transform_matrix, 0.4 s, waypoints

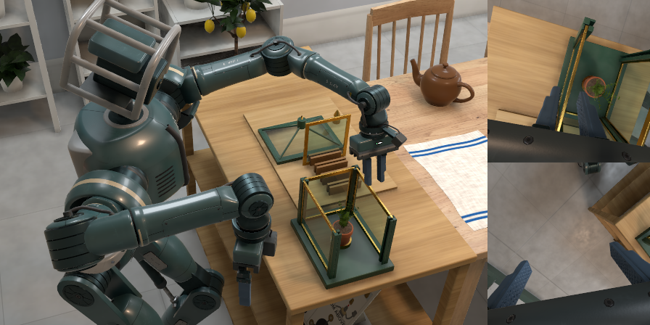R 380 -330 334, 0 0 -100, 0 100 0, 110. L 607 125 214, 14 -22 -96, -84 -54 0, 25. Base. Camera 522 -1129 1321, -14 74 -66, 98 19 0
right matrix: -1.000 0.000 0.000 0.380 0.000 1.000 0.001 -0.330 0.000 0.001 -1.000 0.334; gripper: 0.110
left matrix: 0.518 -0.843 0.145 0.607 -0.813 -0.538 -0.223 0.125 0.266 -0.002 -0.964 0.214; gripper: 0.025
base: 0.000 0.000 0.000

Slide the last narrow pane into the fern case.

right matrix: -1.000 0.000 0.000 0.380 0.000 1.000 0.000 -0.330 0.000 0.000 -1.000 0.335
left matrix: 0.817 -0.496 0.294 0.568 -0.467 -0.868 -0.168 0.214 0.339 0.000 -0.941 0.233
